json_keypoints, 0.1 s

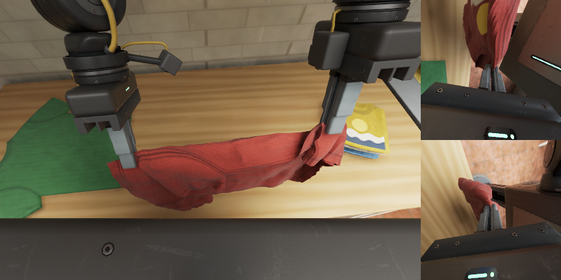R 273 -168 418, -45 -5 -89, -88 -10 46, 3. L 246 127 362, -51 -6 -86, -85 -9 51, 5. Base. Head 0 60. Camera 116 1 645, 50 0 -87, 0 -100 0
{"right": {"points": [327.8, -161.9, 525.1, 283.7, -166.9, 413.1, 263.0, -169.2, 423.8]}, "left": {"points": [306.6, 133.7, 465.1, 235.2, 125.7, 368.2, 256.2, 128.0, 355.6]}, "base": [0.0, 0.0, 0.000], "head": [0.000, 1.052]}

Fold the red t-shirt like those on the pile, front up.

{"right": {"points": [316.1, -154.8, 515.1, 264.6, -160.9, 406.2, 244.7, -163.1, 418.3]}, "left": {"points": [294.8, 141.3, 458.9, 215.7, 132.4, 368.3, 235.3, 134.5, 354.2]}, "head": [-0.003, 1.051]}
